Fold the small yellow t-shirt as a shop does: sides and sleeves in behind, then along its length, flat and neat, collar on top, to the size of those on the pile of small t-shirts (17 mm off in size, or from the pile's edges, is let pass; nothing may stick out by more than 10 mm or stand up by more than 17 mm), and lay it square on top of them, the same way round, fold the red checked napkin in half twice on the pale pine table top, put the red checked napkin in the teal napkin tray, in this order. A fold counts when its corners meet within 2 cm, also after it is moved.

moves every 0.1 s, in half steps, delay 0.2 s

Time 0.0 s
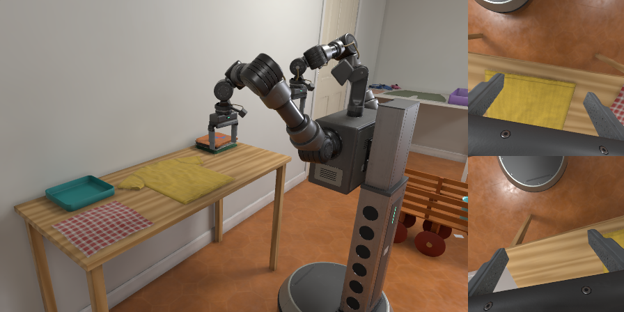C520 R571587630500600500432500427110e628513666 L492604570500600500432500426110e522527513

hold
R500498500 L500498500
R500492500e500492500 L500492500e500492500
R500484500e500484500 L500484500e500484500
R500476500e498476501 L501476502e500476500
R502470499e498468501 L503468501e500468500
R502462499e500460500 L502460499e500460500
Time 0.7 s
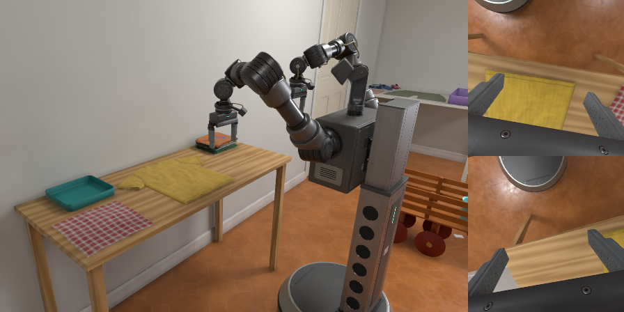C520 R571585630500600500432500427110e628510666 L492602570500600500432500426110e522525514

R500454500e502456499 L500454500e500456500
R501448502e504454495 L500448500e503452501
R501448502e504454495 L500448500e504452503
R500450500e503454496 L500450500e503454501
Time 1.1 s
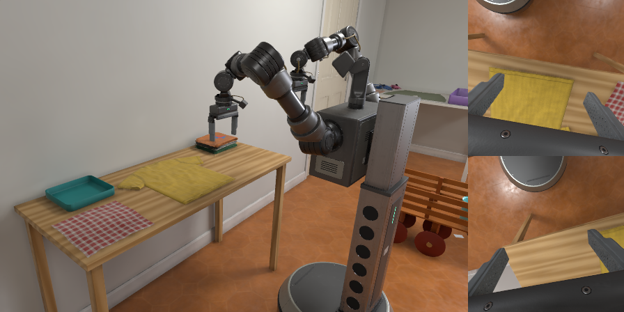C520 R571577630500600500432500427110e628502666 L492593570500600500432500426110e522516514

R500454500e500456500 L500456500e500456500
R500458500e498456501 L500458500e500456500
R500458500e498456501 L500456500e500456500
R502456499e500456500 L501454502e500456500
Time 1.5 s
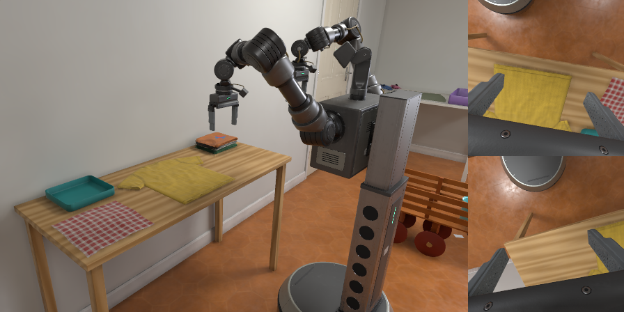C520 R571567630500600500432500427110e629492665 L492584570500600500432500426110e522506514

R502458499e500458500 L501458502e500458500
R500456500e502458499 L500456500e500458500
R500456500e500458500 L500456500e500458500
R500458500e500458500 L500458500e500458500
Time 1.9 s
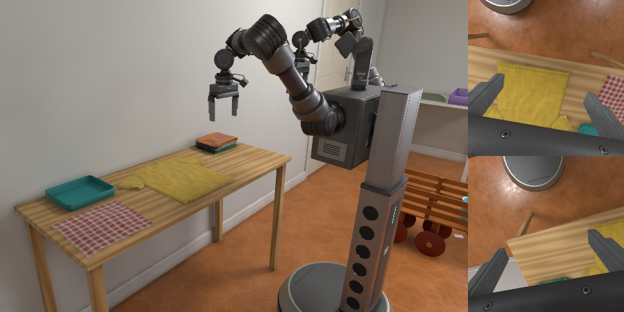C520 R571558630500600500432500427110e629484665 L492575570500600500432500426110e522497514

R501460502e499458503 L502460499e500458500
R501456502e500456500 L500456500e500456500
R500456500e500456500 L500456500e500456500
R500458500e500458500 L500458500e500458500
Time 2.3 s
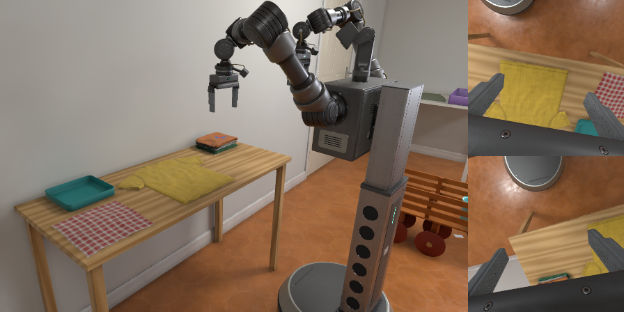C520 R571549630500600500432500427110e629475665 L492566570500600500432500426110e523489514

R500458500e500458500 L500458500e500458500
R500458500e500458500 L500458500e500458500
R502458499e498458501 L501458502e500458500
R502456499e500456500 L503456501e500456500
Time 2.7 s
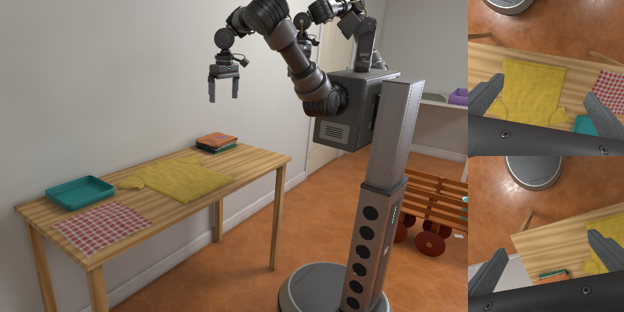C520 R571540630500600500432500427110e629466665 L492557570500600500432500426110e522480514

R501458502e499456503 L502458499e499458498
R501456502e500456500 L500456500e499456498
R500456500e500456500 L500456500e500456500
R500456500e500456500 L500456500e500456500
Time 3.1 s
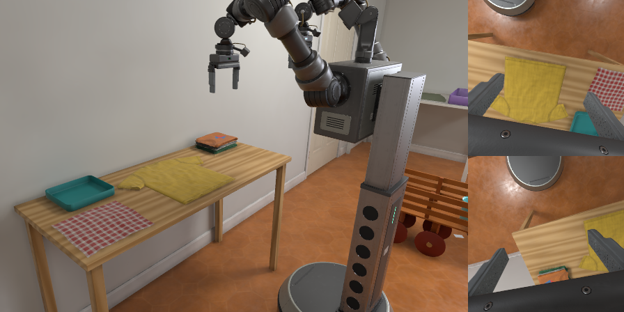C520 R571531630500600500432500427110e628457666 L492548570500600500432500426110e522471514

R500458500e500456500 L500456500e500456500
R500456500e500456500 L500454500e500456500
R500454500e500456500 L501454502e500456500
R502456499e500456500 L501456502e500456500
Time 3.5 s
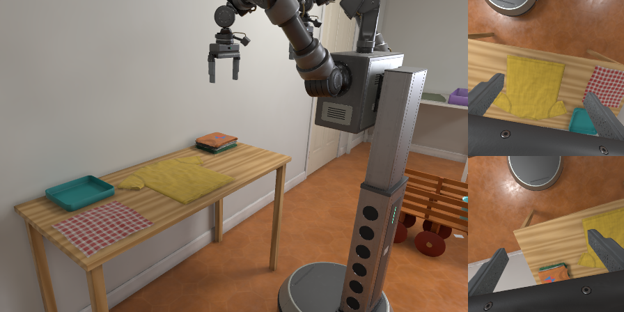C520 R571522630500600500432500427110e628448665 L492539570500600500432500426110e522462514

R502456499e500456500 L500456500e500456500
R501458502e500456500 L500458500e500456500
R500458500e498458501 L502458499e499458498
R500460500e499458503 L502460499e497458499
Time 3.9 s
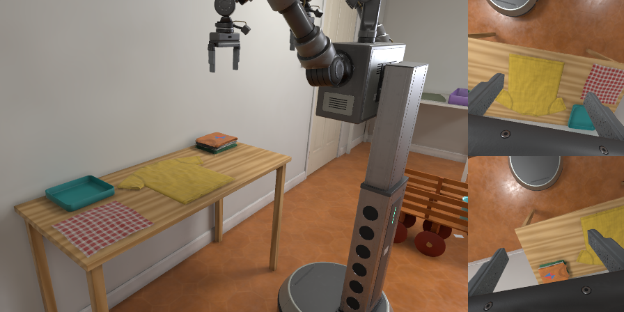C520 R571513630500600500432500427110e628439665 L492530570500600500432500426110e522453514

R500464500e496460505 L500466500e495460498
R501474502e494466506 L500474500e495468498
R500482500e497478504 L500482500e497478499
R500490500e500490500 L500490500e500490500
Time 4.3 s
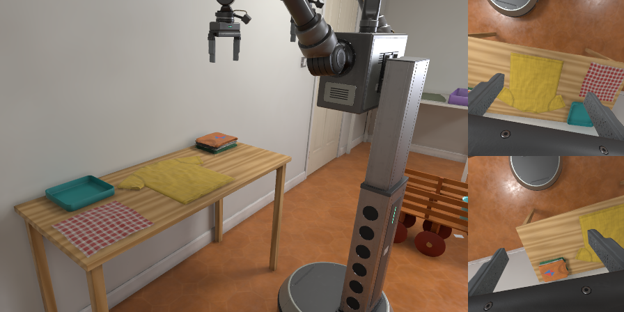C520 R571506630500600500432500427110e628431666 L492522570500600500432500426110e522445513

hold
hold
hold
B501500502
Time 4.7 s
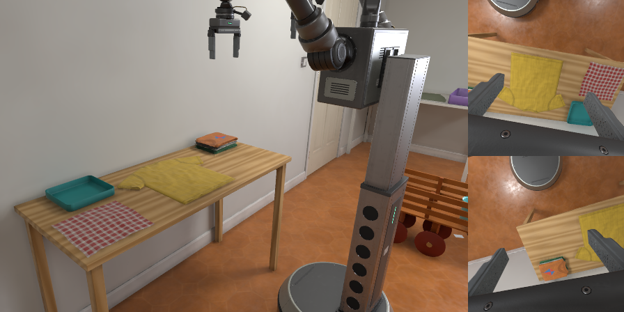C520 R571504630500600500432500427110e628430666 L492521570500600500432500426110e521444513

L501498502 B504500508
B508500518
B513500528
L496500497 B518501538
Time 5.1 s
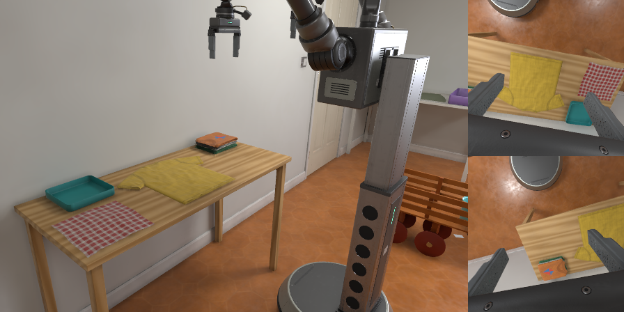C520 R569504629500600500434500425110e625430667 L492520568500600500434500425110e522444512

B521501546
R495500498 B525501553
B528501559
B531502567
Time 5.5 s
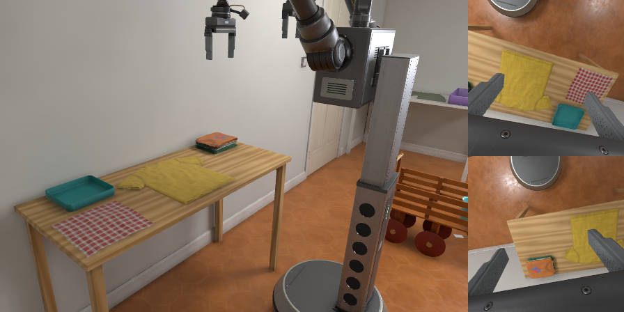C520 R556504626500600500444500417110e607430671 L488521554500600500444500417110e526444503

L500500500 B534502573
B536503575
B537503578
B538503580
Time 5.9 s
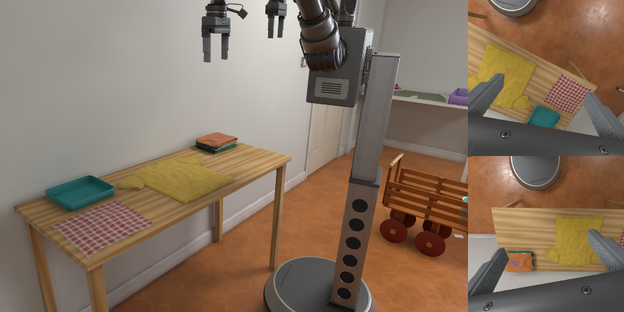C520 R537504617500600500463500407110e577430671 L486520533500600500463500407110e533444490

L501500497 B538503580
B539503582
B538503580
B536503578
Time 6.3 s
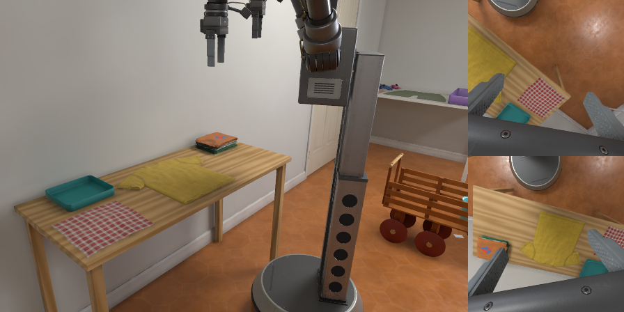C520 R518504602500600500487500401110e544430664 L489521507500600500487500401110e545444478

B535503574
B533503568
B530502562
B527502557
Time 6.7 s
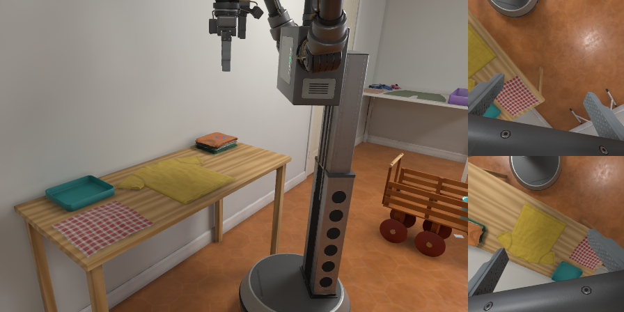C520 R504504584500600500509500400110e515430651 L497521485500600500510500400110e559444470

B524502550
B520502542
L501498502 B515501532
B511501525
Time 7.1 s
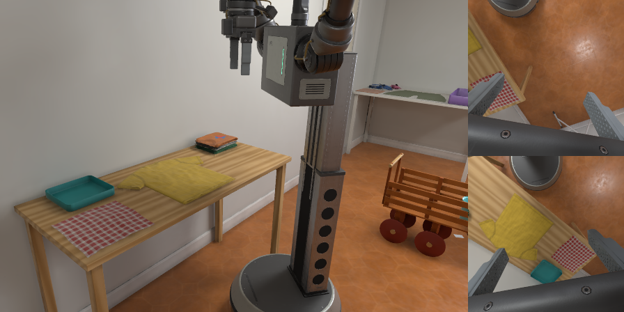C520 R497504570500600500525500403110e498430638 L505521472500600500525500403110e569444466

L500498504 B507501517
R501498506 L500498504 B504501508
B510501502
B524501501
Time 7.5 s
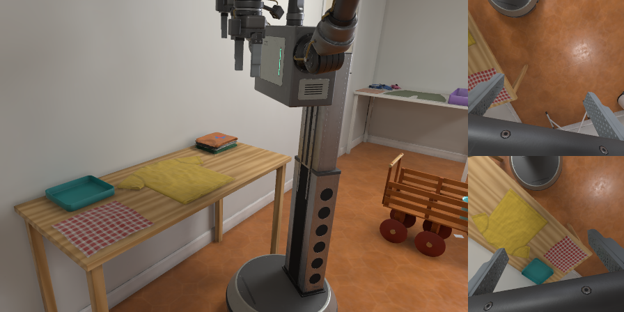C520 R495504566500600500529500404110e492430634 L508521468500600500530500405110e572444465

R495502498 B539501499
B549500495
B552500494
B548500495
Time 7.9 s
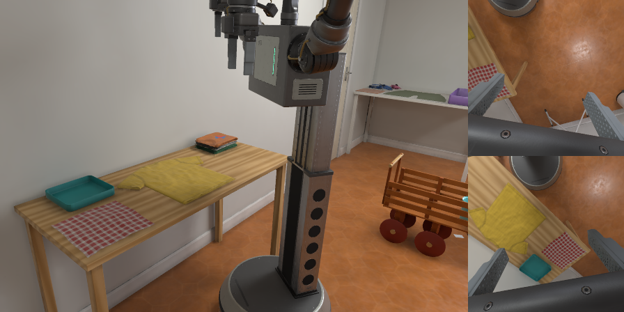C520 R484503561499600499530500405110e478430629 L497520463499600500531500405110e559444461

B537500496
B521500495
hold
hold
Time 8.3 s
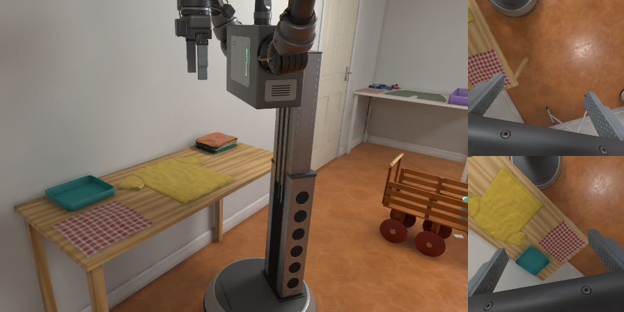C520 R463504555501600500530500404110e463430624 L476521457501600501530500405110e543444456

hold
hold
hold
hold
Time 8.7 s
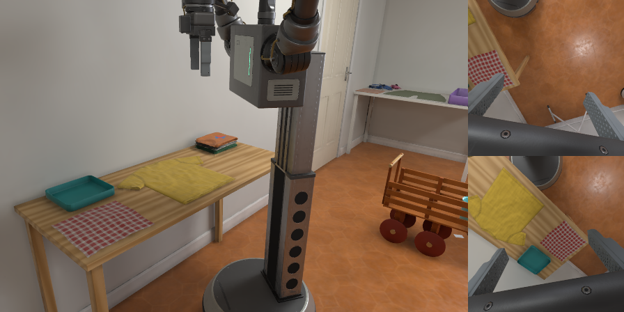C520 R468503558499600499529500404110e463430625 L480520459500600500530500404110e542444456

hold
hold
hold
hold
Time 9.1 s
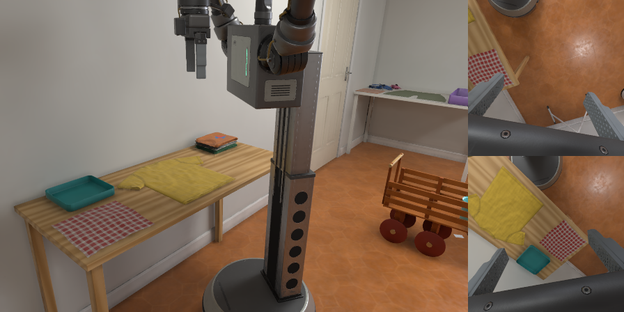C520 R466504556500600500529500404110e463430624 L478521458500600500530500405110e542444456

hold
hold
R494504497499502498500
R497504499498502497500
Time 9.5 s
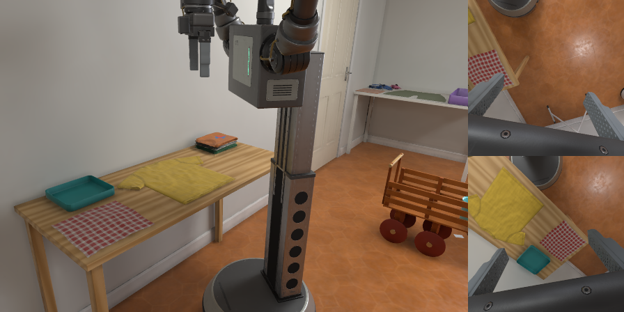C520 R466504557500600500529500404110e463430624 L479521458500600500530500405110e542444456

R500506500497504495500
R497508499496506493500
R492512498495508491500
R488514495494510490500e454524507
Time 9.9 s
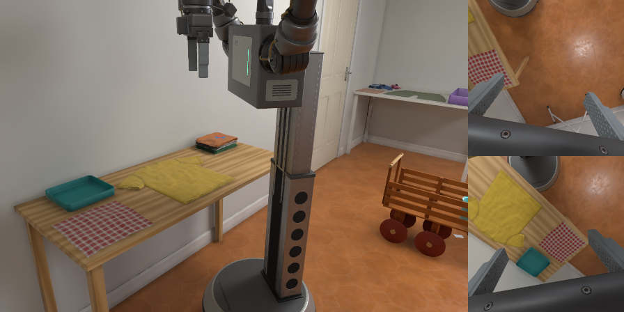C520 R466505556503600498527497404110e460431625 L479520459500600500530500405110e542444456

R488518495493510488500e447532507
R488518495494512485500e443536509
R487520493493516483500e441540512
R487524493492518482500e437546514
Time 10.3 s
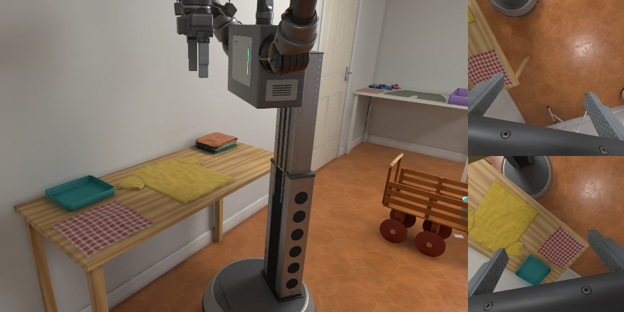C520 R463509555511599493519491402110e450437627 L479521458500600500530500405110e542444456

R484528495491520480500e432554517
R481530495491522480500e431562520
R478532494492526477500e429570521
R478536494493526474500e430576523
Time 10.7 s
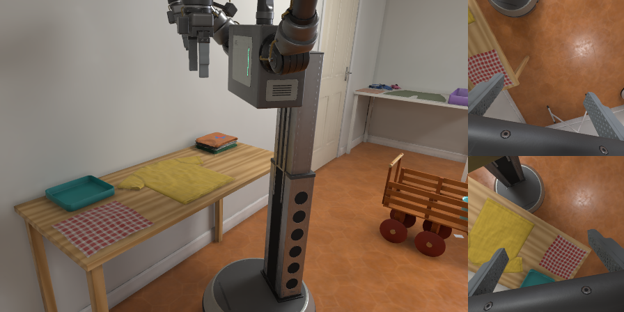C520 R460514554524596485503484401110e436448630 L479520458500600500530500405110e542444456

R477538496493530472500e430584527
R476542497493532472500e434594530
R472548499495536471500e439602534
R471552502498538467500e443610538
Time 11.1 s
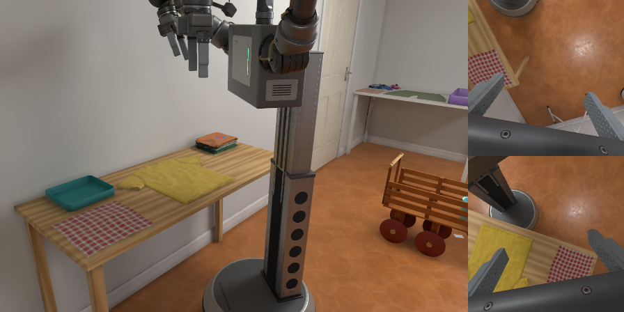C520 R455522553537589474479481404110e422465635 L479521458500600500530500405110e542444456

R471556505499540466500e450616542
R469562506501542465500e458622544
R469568510503546464500e469626547
R469574515506548462500e475632555
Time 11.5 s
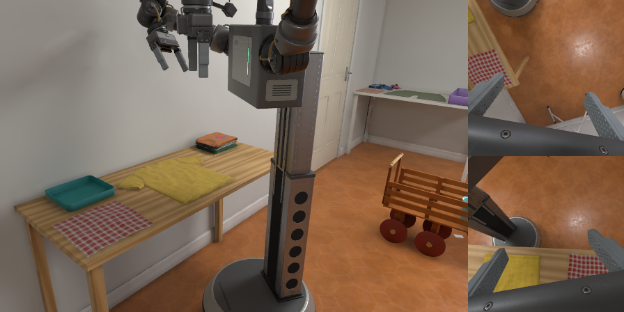C520 R449533553548579461449489415110e412488643 L479521458500600500530500405110e542444456

R469580519509548463500e487628555
R471586525511550462500e499630560
R474594531513552461500e511630565
R477598538515552462500e523622570
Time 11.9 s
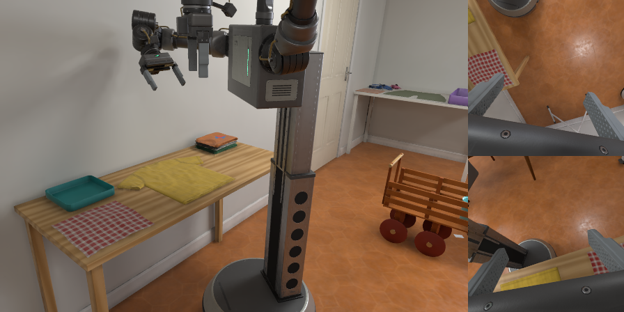C520 R443550557552568448423511437110e409515655 L479521458500600500530500405110e542444456

R481604545520552462500e534616573
R487606551522552461500e543608574
R492610559524554461500e553602576
R497612565527554462500e562594575
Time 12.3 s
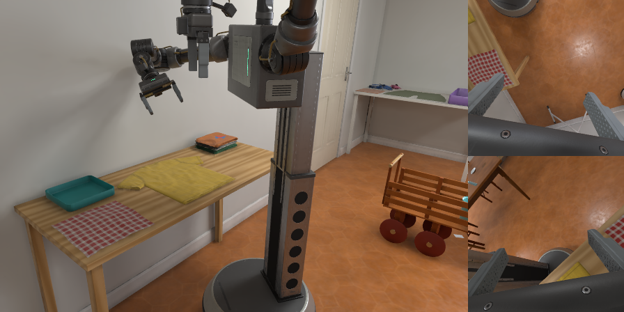C520 R439571566548561437413541473110e415539669 L479521458500600500530500405110e542444456

R500612571527554462500e569580579
R496608575528556464500e573568578
R491604578529560466500e578556578
R488602586530564467500e583544580
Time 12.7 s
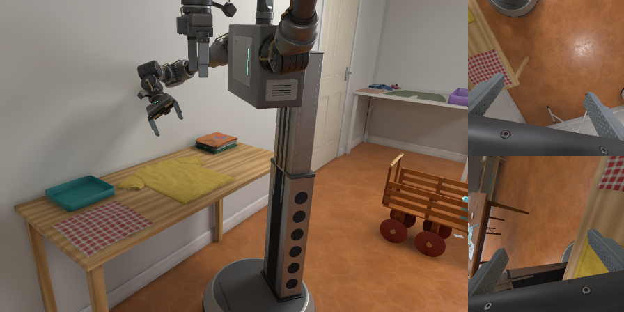C520 R438594580539562432425564515110e429556686 L479521459500600500530500405110e542444456

R491598594530562472500e582530578
R495596603533562473500e581518576
R501592609534560474500e578508571
R507586615532556475500e575498566
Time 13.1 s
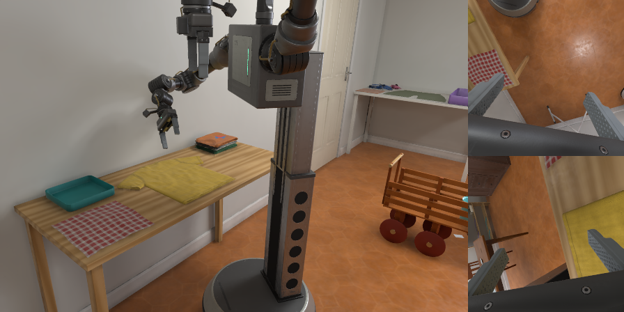C520 R436614599523570432457570557110e446563701 L479521459500600500530500405110e542444456

R511580619534554479500e571490561
R515572622535552481500e564480558
R520562622534548483500e559476552
R524554622533544486500e552470549
